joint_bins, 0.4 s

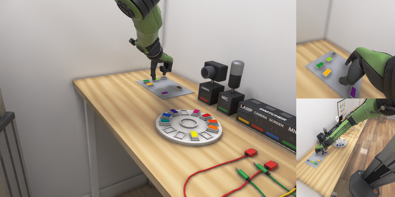R joints -26 52 87 -30 90, 373 -536 923, 27 3 -96, 64 -75 16, 30, tips 15 16 124, 15 77 126, 7 44 74, -10 41 66. Torso joints 899. Base. Camera -601 -437 1245, 91 -5 -41, -4 -100 3

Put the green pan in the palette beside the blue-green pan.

200 76 110 52 84 79 128 128 128 128 128 128 128 128 128 128 128 128 128 128 128 128
